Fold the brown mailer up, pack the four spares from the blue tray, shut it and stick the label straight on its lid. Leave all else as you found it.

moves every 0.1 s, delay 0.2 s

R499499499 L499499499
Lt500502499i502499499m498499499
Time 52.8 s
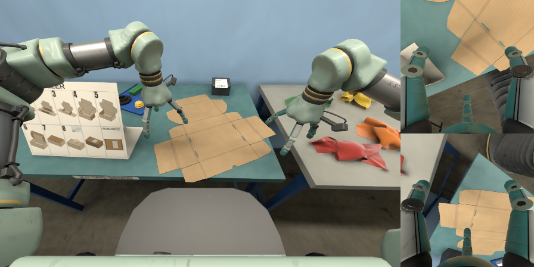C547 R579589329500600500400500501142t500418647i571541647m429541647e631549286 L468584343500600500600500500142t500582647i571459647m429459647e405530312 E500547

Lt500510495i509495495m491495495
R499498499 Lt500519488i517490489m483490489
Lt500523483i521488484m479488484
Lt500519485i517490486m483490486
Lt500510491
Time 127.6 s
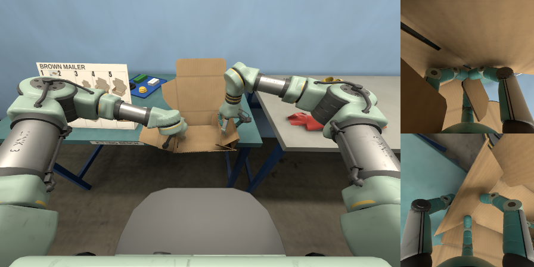C547 R534611361500600500400500495029t500475643i517512641m482512641e590551320 L477620368499578563400502496000t500510632i504498631m495498632e414546320 E500547

R499496500t500509499i501498503m499498503
R499492500t500495501i513504505m488504505
R499485499t500481502i525511507m477511506
R501475499t500478502i527513506m475512505
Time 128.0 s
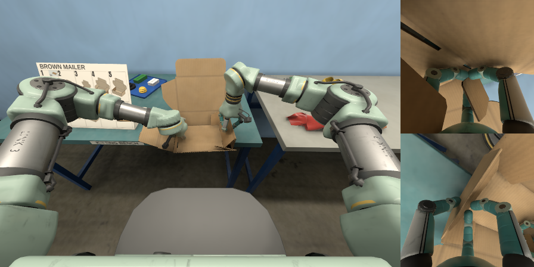C547 R534610361500600500400500495019t500478645i510509640m488510641e590550320 L477620368499578563400502496000t500510632i504498631m495498632e414546320 E500547

R505466497t500482502
R511459497m491505501
R516453496
R520446496
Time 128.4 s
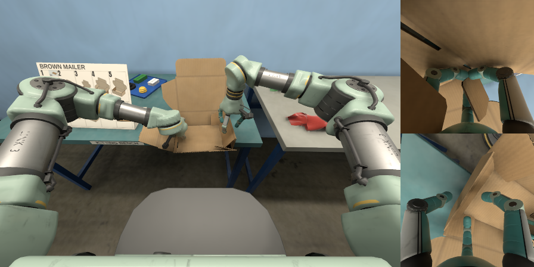C547 R535603360500600500400500495070t500456647i537522647m463521646e592545319 L477620368499578563400502496000t500510632i504497631m495498632e414546320 E500547

R521443496
R518442496
R513453497
R507470498
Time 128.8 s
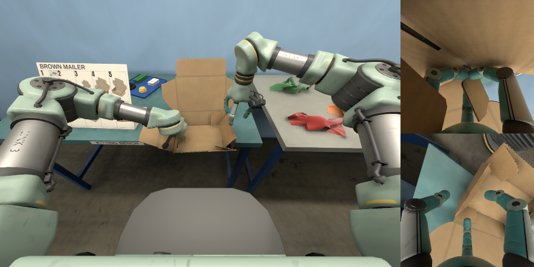C547 R541587359500600500400500495074t500455647i539523647m461522647e595534315 L477620368499578563400502496000t500510632i504498631m495498632e414546320 E500547

hold
hold
hold
hold
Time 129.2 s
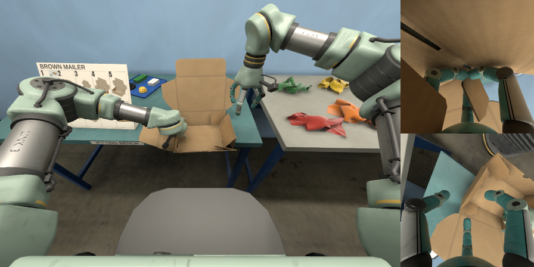C547 R543577358500600500400500495074t500455647i539523647m461522647e596529314 L477620368499578563400502496000t500510632i504498631m495498632e414547320 E500547

R498502500
R491518501
R484537502
R481550502
R482554501
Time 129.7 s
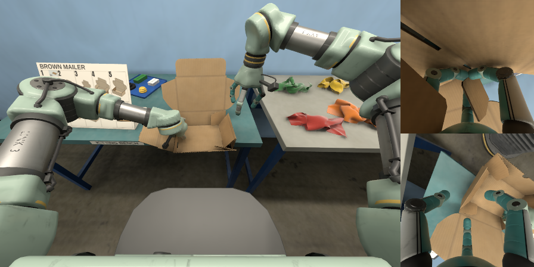C547 R542579359500600500400500495074t500455647i539523647m461522647e595531315 L477620368499578563400502496000t500510632i504498631m495498632e414547320 E500547

R487551500
R491546500
R495538500
R498530500
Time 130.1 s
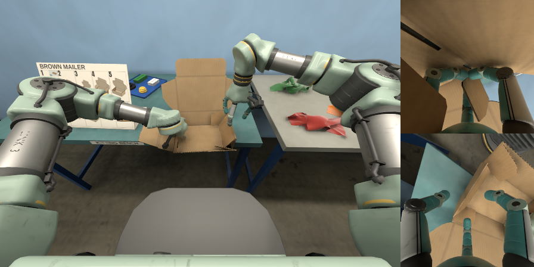C547 R537596359500600500400500495074t500455647i539523647m461523647e593542318 L477620368499578563400502496000t500510632i504498631m495498632e414546320 E500547

R503519500
R509510500
R515502501
R519499501
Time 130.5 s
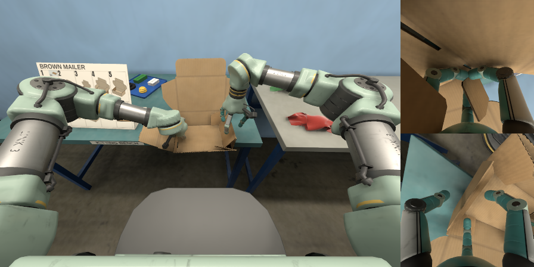C547 R537605359500600500400500495074t500455647i539523647m461523647e594547318 L477620368499578563400502496000t500510632i504498631m495498632e414546320 E500547

R521499501
R523499501
R523502501
R523504501
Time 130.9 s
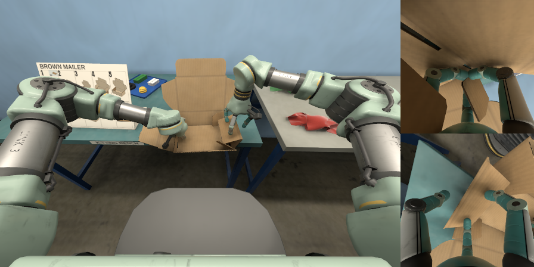C547 R542605359500600500400500496074t500455647i539523647m461522647e598547316 L477620368499578563400502496000t500510632i504498631m495498632e414546320 E500547

R521507501
R520509500
R517510500
R515510500
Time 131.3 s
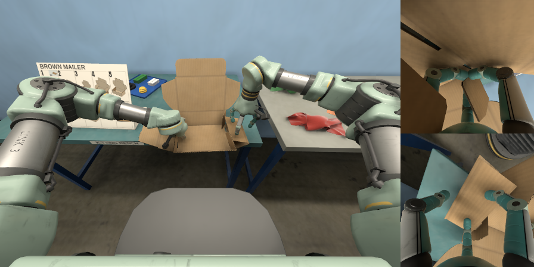C547 R550606360500600500400500495074t500455647i539523647m461523647e603548313 L477620368499578563400502496000t500510632i504498631m495498632e414547320 E500547

R511508500
R507504500
R505495500
R504486501
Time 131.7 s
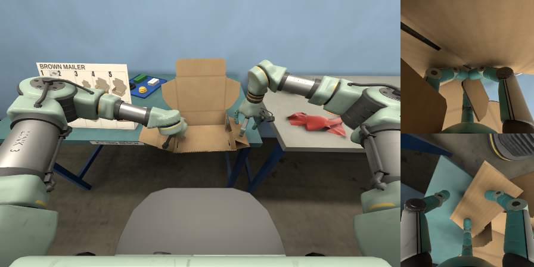C547 R554609360500600500400500495074t500455647i539523647m461523647e605549312 L477620368499578563400502496000t500510632i504498631m495498632e414547320 E500547

R504474501
R505466501
R505456500
R504449500
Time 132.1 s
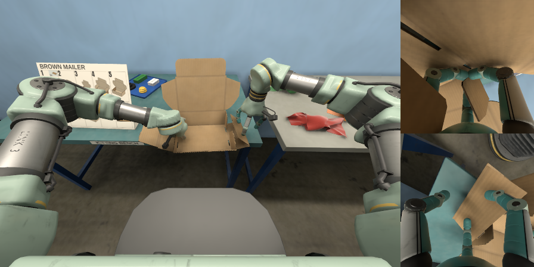C547 R556605360500600500400500495074t500455647i539523647m461523647e606545311 L477620368499578563400502496000t500510632i504498631m495498632e414547320 E500547

R503443500
R503442500
R501456500
hold
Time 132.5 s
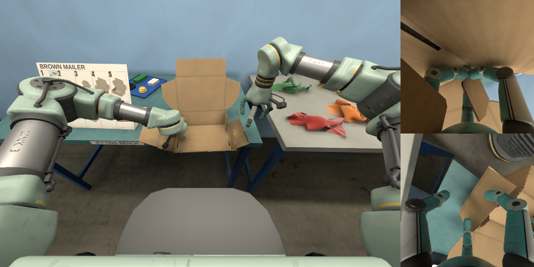C547 R557590360500600500400500496074t500455647i539523647m461523647e606535310 L477620368499578563400502496000t500510632i504498631m495498632e414547320 E500547

R500489500
R500496500
hold
hold
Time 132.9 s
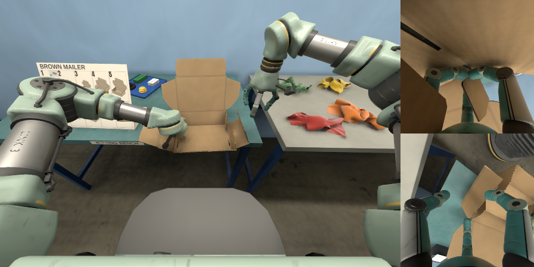C547 R558581360500600500400500495074t500455647i539523647m461523647e605531309 L477620368499578563400502496000t500510632i504498631m495498632e414547320 E500547

R486497499500490498500
R472495498500480496500
R459494497499472494500
R455494496499468493500
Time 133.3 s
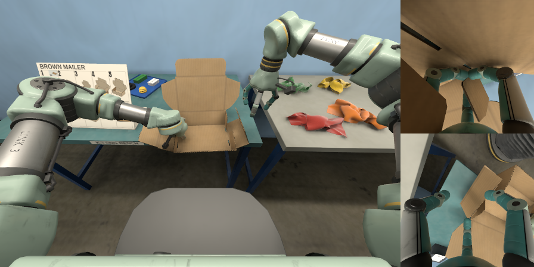C547 R555580360501600500401501488074t500455647i539523647m461523647e602530310 L476620368499578563400502496000t500510632i504498631m495498632e413547320 E500547

R455498496498467493500
R457503496498467493500
R459509497497467494500
R460515497497467494500
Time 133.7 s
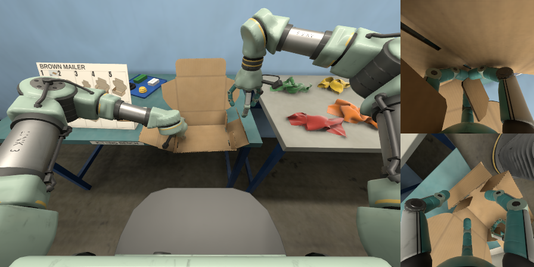C547 R542580359509600500411508455074t500455647i539523647m461523647e591526315 L477620368499578563400502496000t500510632i504498631m495498632e414547320 E500547

R462523498496467493500
R464530498496467493500
R469538498495470493500
R475544498496474493500
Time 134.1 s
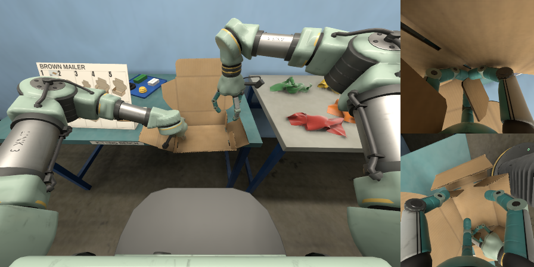C547 R530586358516599500434511426074t500455647i539523647m461523647e579526319 L477620368499578563400502496000t500510632i504498631m495498632e414546320 E500547

R484546499497481493500
R491544499498488494500
R497538499
R502531500500498497500
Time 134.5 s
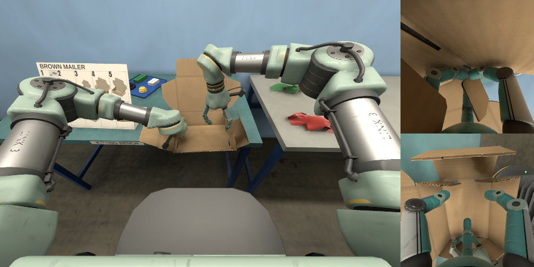C547 R524599358523597501454512412074t500455647i539523647m461523647e571532323 L477620368499578563400502496000t500510632i504498631m495498632e414546320 E500547

R510521500
R517512501500500499500
R522505501
R523502501
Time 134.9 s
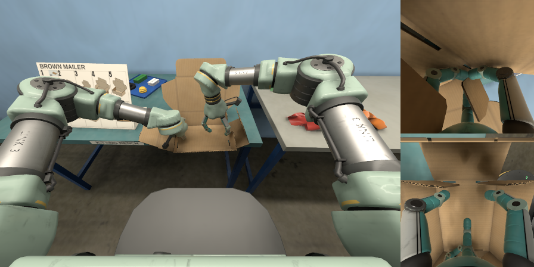C547 R526607358526597501456513411074t500455647i539523647m461523647e571537324 L477620368499578563400502496000t500510632i504497631m495498632e414546320 E500547

R518500501
hold
R498499500500500502500
R485499499500500505500
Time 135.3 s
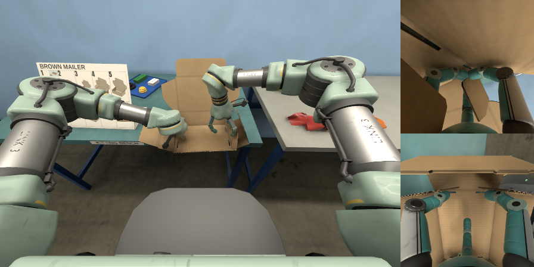C547 R532608358526597501456513411074t500455647i539523647m461523647e576537323 L477620368499578563400502496000t500510632i504498631m495498632e414546320 E500547

R472502500499500510500
R463506502499500514500
R460510503499500517500
R462513504499500517500
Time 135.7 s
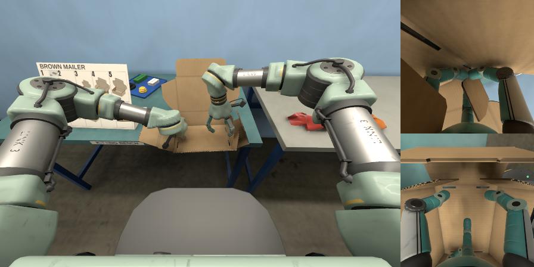C547 R525609358518598501455509411074t500455647i539523647m461523647e575539323 L477620368499578563400502496000t500510632i504497631m495498632e414547320 E500547

R471517503499500514500
R480520502500500510500
R489521501
R494519500
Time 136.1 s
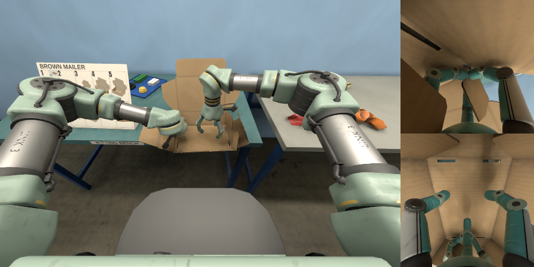C547 R515614359502600500454501411074t500455647i539523647m461523647e574547324 L477620368499578563400502496000t500510632i504498631m495498632e414546320 E500547

R498516500
R499513500
R500510500
R500509500
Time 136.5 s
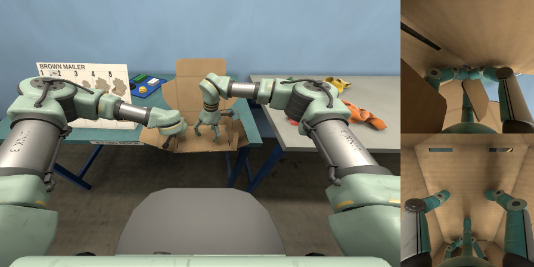C547 R513619359500600500454500411075t500455647i539523647m461523647e573551325 L477620368499578563400502496000t500510632i504498631m495498632e414546320 E500547

hold
R501509500
Ri499500501
hold
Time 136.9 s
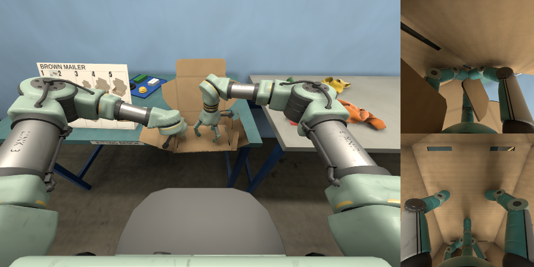C547 R513619360500600500454500411075t500455647i540523646m461523646e573552325 L477620368499578563400502496000t500510632i504497631m495498632e414547320 E500547

hold
Rt500500499 L499507500502499501500t500490493i489506489m514508489e501511501
Ri498500501 L500500501500500500500t500500501i501500500m501500500e496512499
L500497501t500502500i502499500m499500500
L501496501500500500500t500503500i503499500m498499500
L501494500498499501500t500504499i503498499m498499499
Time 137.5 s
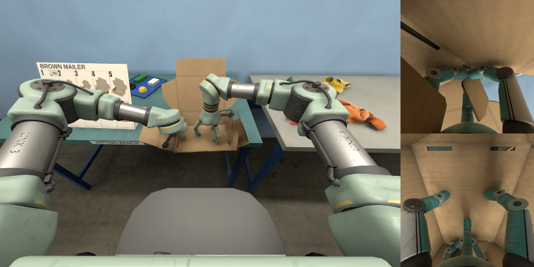C547 R513619360500600499454499411075t500455646i540523646m462523646e573552325 L477619368499579562400502496001t500511632i505497632m493496633e413548319 E500547

Rt500500501m498499502 L500492500493499502500t500508500i509494500m492495500
L499487502488499502500t500515502i516490501m485491500
Ri496499502 L497484505483499501500t500518504i521488505m479487504
L498481507480500500500t500518508i519489508m481489507
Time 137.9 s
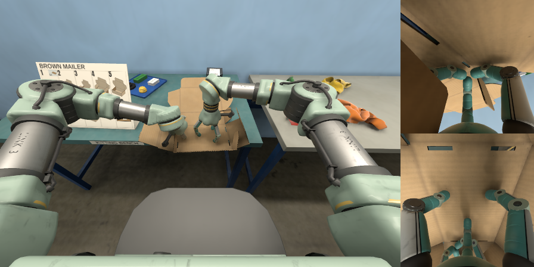C547 R513619359499600500454499411075t500455646i540523646m462523646e574551324 L476618368498582557400500495018t500520632i513492631m486493632e413547319 E500547

Rm497499501 L498480509478500499500t500511504
L499480509477500498500t500505502
L499482509478500498500
Ri496500501 L500487506484500498500
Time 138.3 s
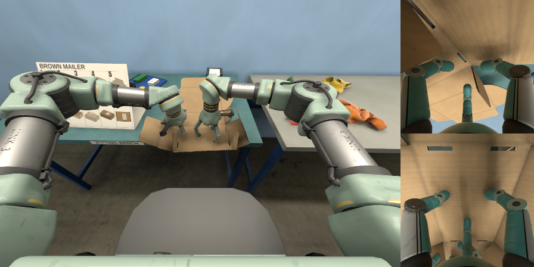C547 R513619359500600499454499411074t500455647i540523647m462522647e574551324 L476613370497593537400499495057t500537638i532481639m468482639e415542319 E500547

L501492503m500499500
hold
Ri496499500 L500498500t500501501
Rm497500500
